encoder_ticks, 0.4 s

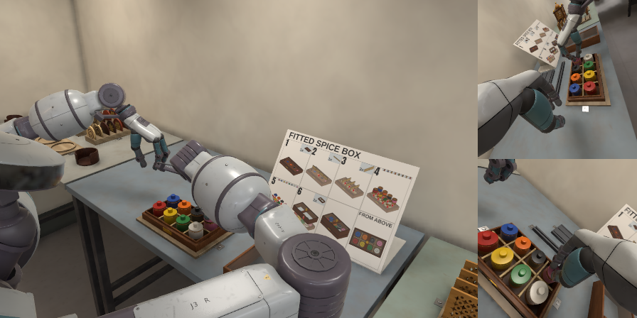R joints 129 11 -86 106 59 -77 65, 659 256 881, 0 0 -100, 84 55 0, 3, tips 22 45 153, 33 66 154, 9 70 154. L joints -13 82 68 110 109 -75 -29, 577 538 944, 0 0 -100, -74 67 0, 25, tips 21 -35 153, 30 -80 155, 6 -80 155. Torso joints 254. Base. Camera 238 -608 1511, 47 77 -43, 86 -51 1
3510,2172,1069,3257,2722,1173,2789,3,22,45,153,33,66,154,9,70,154,1899,2982,2821,3296,3283,1193,1719,25,21,-35,153,30,-80,155,6,-80,155,254,0,0,2048

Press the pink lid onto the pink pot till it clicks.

3508,2172,1057,3258,2716,1182,2795,0,22,52,151,32,62,153,9,65,153,1899,2983,2821,3295,3284,1193,1719,24,22,-35,153,30,-81,155,6,-80,155,254,0,0,2048
